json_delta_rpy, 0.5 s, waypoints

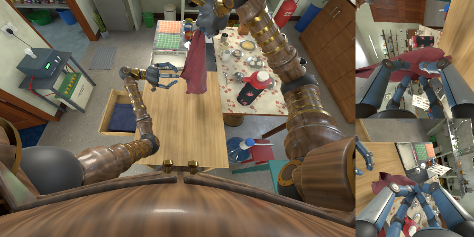R 763 -92 715, 68 18 -71, 43 -88 19, 5, tips 0 -10 175, 12 -3 176, 3 15 174, -10 0 175. L 692 41 460, 21 -95 -24, -73 2 -69, 40, tips 0 30 179, 30 0 179, 0 -29 179, -29 0 179. Base. Camera 100 1 1077, 43 2 -90, 4 -100 0

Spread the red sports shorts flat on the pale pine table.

{"right": {"position": {"x": 0.1, "y": 0.0, "z": 0.4}, "rotation": {"roll": 0.0, "pitch": -0.1, "yaw": 0.1}, "grip": 0.00, "thumb": {"thumb_x": 0.0, "thumb_y": 12.2, "thumb_z": -7.9}, "index": {"index_x": -23.0, "index_y": 2.9, "index_z": -15.3}, "middle": {"middle_x": -2.4, "middle_y": -19.4, "middle_z": -12.1}, "ring": {"ring_x": 21.1, "ring_y": 0.2, "ring_z": -14.9}}, "left": {"position": {"x": 28.0, "y": 5.5, "z": 3.8}, "rotation": {"roll": 4.0, "pitch": -9.4, "yaw": -5.7}, "grip": 0.14, "thumb": {"thumb_x": 0.0, "thumb_y": -4.4, "thumb_z": -1.7}, "index": {"index_x": -5.5, "index_y": 0.0, "index_z": -1.9}, "middle": {"middle_x": 0.0, "middle_y": 5.5, "middle_z": -1.9}, "ring": {"ring_x": 5.7, "ring_y": 0.0, "ring_z": -1.8}}, "base": {"forward": -0.1, "left": 0.0, "turn_left": 0.0}}
